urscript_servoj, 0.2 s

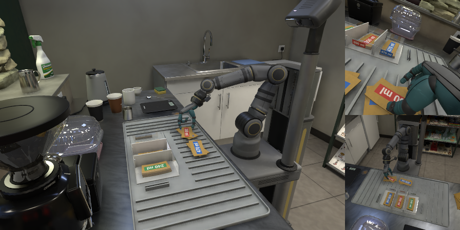R joints 2 -32 -19 137 21 39 -11, 366 -37 48, 9 39 -91, 97 -25 -1, 28, tips 13 11 104, 13 68 105, 5 37 62. Torso joints 370. Base. Camera 632 835 509, -20 -89 -40, -97 24 -3
servoj([0.0300, -0.5610, -0.3394, 2.3920, 0.3631, 0.6889, -0.1935])
rq_move(165)
set_thumb([0.013, 0.011, 0.104])
set_index([0.013, 0.068, 0.105])
set_middle([0.005, 0.037, 0.062])
set_torso([0.370])
set_base([0.000, 0.000, 0.0000])

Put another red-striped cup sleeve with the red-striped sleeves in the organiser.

servoj([0.0348, -0.5658, -0.3301, 2.3747, 0.3543, 0.7090, -0.1767])
rq_move(164)
set_torso([0.356])
set_base([0.000, 0.000, -0.0002])
